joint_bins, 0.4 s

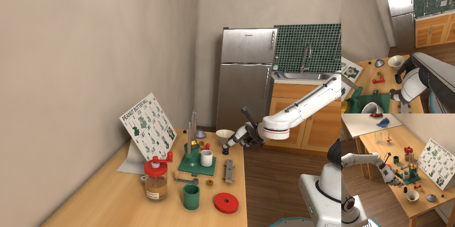R joints -29 -5 127 -84 86 152, 545 7 93, 68 -17 -71, -27 -96 -2, 36, tips 22 26 176, 21 106 178, 9 62 105, -14 57 94, -30 56 85. Torso joints 305. Base. Camera 545 945 568, 28 -90 -34, -96 -29 -1

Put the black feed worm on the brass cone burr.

133 132 130 126 147 134 56 128 131 128 128 128 128 127 128 128 128 128 129 128 127 128 128 128 128 128
